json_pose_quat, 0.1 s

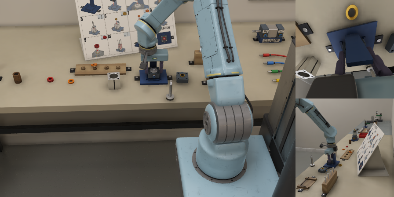R 259 -451 44, 0 0 -100, -100 0 0, 46. Camera 323 706 901, -4 -75 -66, -100 5 1
{"arm": {"position": [0.259, -0.451, 0.044], "rotation": [0.002, 0.705, -0.709, -0.002], "gripper": 0.046}}

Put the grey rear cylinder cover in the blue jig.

{"arm": {"position": [0.260, -0.452, 0.041], "gripper": 0.037}}
